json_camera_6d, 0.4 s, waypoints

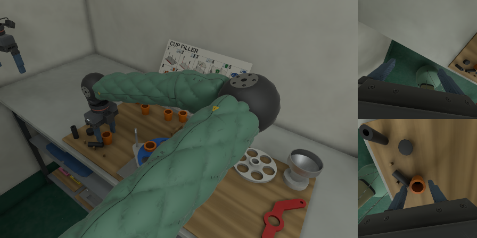R -275 57 863, -4 78 62, 55 -50 66, 55. L -641 -198 864, -4 78 62, 94 24 -24, 110. Base. Camera 647, 4 -78 -62
{"right": {"position": [-0.275, 0.057, 0.863], "rotation": [-0.833, -0.370, 0.411, 0.552, -0.504, 0.664], "gripper": 0.055}, "left": {"position": [-0.641, -0.198, 0.864], "rotation": [0.332, -0.574, 0.748, 0.942, 0.237, -0.236], "gripper": 0.110}, "base": [0.000, 0.000, 0.000]}

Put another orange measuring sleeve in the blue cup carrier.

{"right": {"position": [-0.275, 0.055, 0.861], "rotation": [-0.838, -0.366, 0.405, 0.544, -0.501, 0.673], "gripper": 0.034}, "left": {"position": [-0.641, -0.198, 0.864], "rotation": [0.332, -0.575, 0.748, 0.942, 0.238, -0.236], "gripper": 0.110}, "base": [0.000, 0.000, -0.001]}
